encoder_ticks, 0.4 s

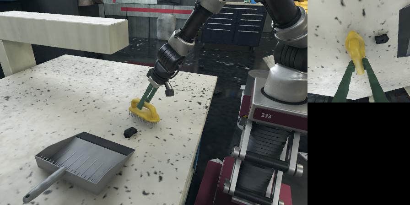R joints 37 44 -26 114 146 -7 -95, 257 -517 869, -13 -47 -87, 96 -27 0, 23. Torso joints 191. Camera 952 -159 1309, -80 -36 -48, -42 91 2
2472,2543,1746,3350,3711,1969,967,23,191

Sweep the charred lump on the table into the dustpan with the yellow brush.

2468,2542,1744,3350,3730,1965,956,0,191
